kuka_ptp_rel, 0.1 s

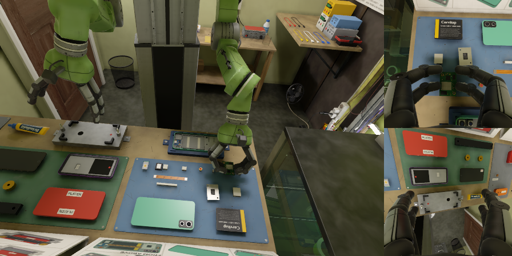R joints -1 -64 96 84 101 146 -146, 355 -276 202, 6 -33 -94, -19 -93 31, 126, tips 18 -74 147, 18 74 147, -18 74 147, -18 -74 147. L joints -6 -41 62 76 25 -78 106, 491 142 43, 49 -10 -86, -20 -98 0, 20, tips 18 19 129, 18 -17 129, -18 -21 131, -18 22 130. Torso joints 771. Base. Camera 797 -47 550, -69 15 -71, 14 99 7

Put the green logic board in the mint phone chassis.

L: PTP_REL {A1 -1.61, A2 -4.20, A3 -0.01, A4 3.40, A5 -1.25, A6 1.06, A7 1.36}
L: GRIP(19.7)
